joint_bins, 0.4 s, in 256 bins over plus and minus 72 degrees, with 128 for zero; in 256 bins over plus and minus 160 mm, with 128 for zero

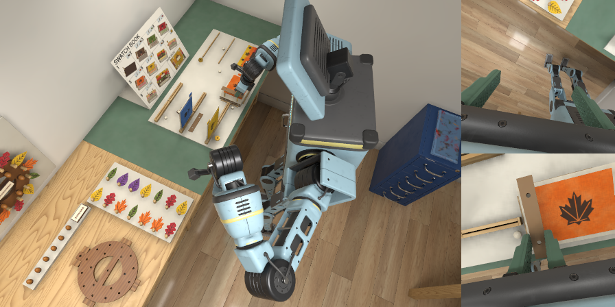R joints 22 68 -43 134 41 -82 -107, 307 -330 887, 25 -8 -96, -27 -96 1, 21. L joints 124 71 -81 128 118 -110 62, 283 320 1229, 0 0 -100, 0 -100 0, 110. Torso joints 513. Base. Camera 260 647 2120, 2 -46 -89, -98 -16 6

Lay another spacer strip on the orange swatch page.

128 123 125 125 124 127 127 0 128 128 128 128 128 128 128 255 128 128 128 128
